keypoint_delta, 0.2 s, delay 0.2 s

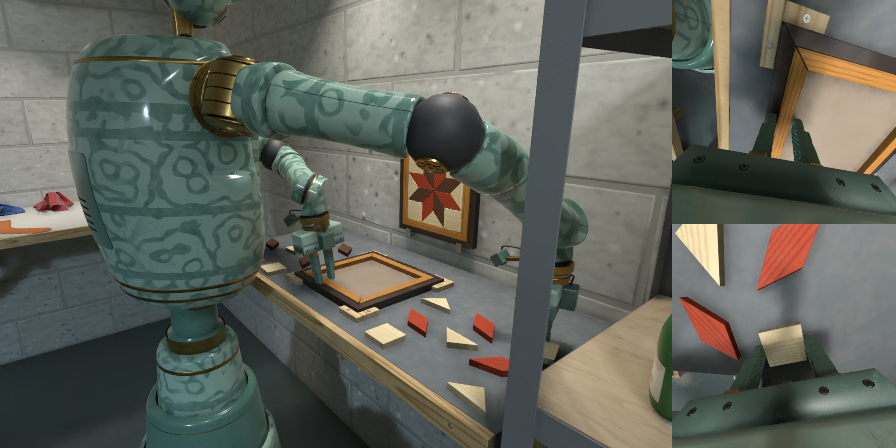R 340 394 641, 0 100 0, 58 0 81, 54. L -34 380 923, 13 99 1, 81 -11 58, 23. Base. Camera 1275, -1 26 96, 100 2 0

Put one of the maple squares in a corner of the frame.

R499497499504501505498501497 L500498501509499505491501492 B500500500
